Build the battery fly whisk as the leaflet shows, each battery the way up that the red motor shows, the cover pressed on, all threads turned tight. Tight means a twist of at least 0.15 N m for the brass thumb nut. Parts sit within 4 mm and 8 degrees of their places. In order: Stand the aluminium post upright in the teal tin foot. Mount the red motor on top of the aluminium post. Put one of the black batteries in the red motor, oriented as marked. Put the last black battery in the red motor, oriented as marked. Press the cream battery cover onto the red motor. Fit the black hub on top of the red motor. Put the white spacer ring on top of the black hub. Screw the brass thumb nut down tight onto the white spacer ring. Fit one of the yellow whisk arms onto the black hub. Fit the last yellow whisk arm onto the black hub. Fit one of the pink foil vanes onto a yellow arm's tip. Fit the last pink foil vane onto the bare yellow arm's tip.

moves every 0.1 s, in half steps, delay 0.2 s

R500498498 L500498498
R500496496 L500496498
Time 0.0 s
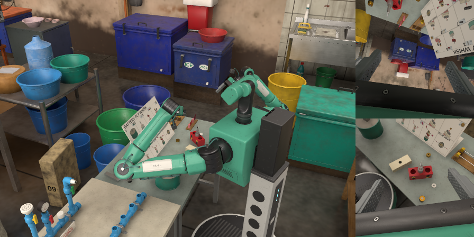C531 R566739722429565472454487588110e667773733 L491730652505563578400500506110e437755560

R502490496e500492500 L502492496e500494500
R502482498e500484500 L502484496e500486498
R502476498e500476500 L502476496e500480498
R500470496e500468500 L500470498e500472500
R500462496e500460500 L500462498e500466500
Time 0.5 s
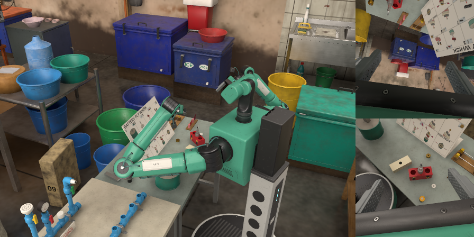C531 R566736722429565472454487588110e667771733 L492728651505563578400500506110e437753560

R500454498e500454502 L500454498e500458500
R502448498e502448504 L502448496e500454502
R502448498e502448504 L502448496e500454504
R500452498e502450502 L500452498e500458502
R500454496e500452502 L500454498e500458500
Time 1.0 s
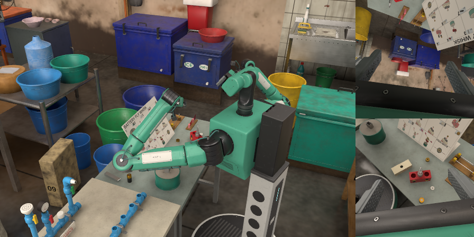C531 R566725722429565472454487588110e668760733 L492716651505563578400500507110e437742560

R500458496e500458500 L500458498e500462498
R502458498e500460500 L500460496e500462498
R502460498e500460500 L502462496e500464498
R500460496e500460500 L502460496e500464500
R500458496e500458500 L500458498e500462500
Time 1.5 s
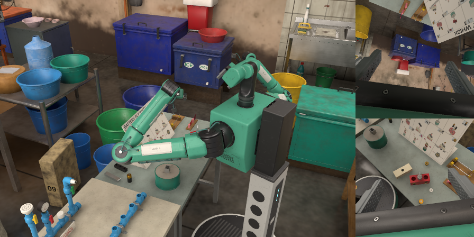C531 R566714722429565472454487588110e668748734 L491705651505563578400500506110e437731561

R500458498e500458500 L500458498e500462498
R502456498e500456500 L500456496e500460500
R502456496e500456500 L502456496e500460500
R500454496e500454502 L502454498e500458500
R500456496e500456500 L502456498e500460498
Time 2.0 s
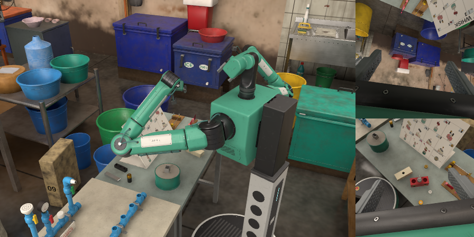C531 R566703722429565472454487588110e668738733 L491694651505563578400500506110e437720561

R500454498e500454500 L500456496e500460498
R502454498e500454500 L500454496e500458498
R502452496e502452502 L500452496e500456500
R502456496e502454502 L502456496e500460500
R500458498e500458502 L502460498e500464500
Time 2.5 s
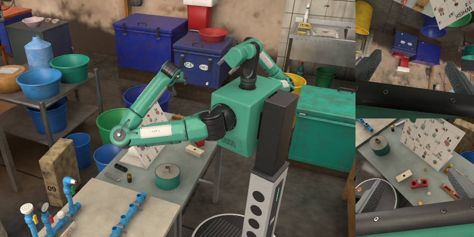C531 R566691722429565472454487588110e668726733 L491682652505563578400500507110e437708561

R500460498e500460500 L500462498e500464500
R500462496e500462500 L500462498e500464498
R502460496e500460500 L500460496e500464500
R502460496e500460500 L502460496e500464500
R500460496e500458500 L502460496e500464500
